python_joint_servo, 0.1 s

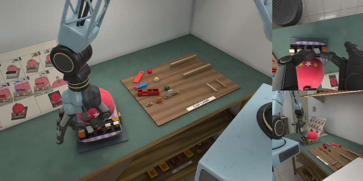R joints -27 30 2 121 1 27 -32, 551 279 109, 3 5 -100, 49 87 6, 11, tips 0 -19 158, 30 95 176, 0 16 161, -30 95 176. Torso joints 553. Camera 77 481 656, 56 -52 -64, -71 -70 -6
arm.servo_j([-0.471, 0.521, 0.038, 2.105, 0.020, 0.466, -0.566])
arm.gripper.move(0.011)
arm.move_thumb(0.000, -0.019, 0.158)
arm.move_index(0.030, 0.095, 0.176)
arm.move_middle(0.000, 0.016, 0.161)
arm.move_ring(-0.030, 0.095, 0.176)
torso.move(0.553)

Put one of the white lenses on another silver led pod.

arm.servo_j([-0.429, 0.520, 0.071, 2.127, 0.043, 0.416, -0.601])
arm.gripper.move(0.000)
arm.move_thumb(0.000, -0.008, 0.152)
arm.move_index(0.030, 0.094, 0.177)
arm.move_middle(0.000, -0.002, 0.150)
arm.move_ring(-0.030, 0.094, 0.176)
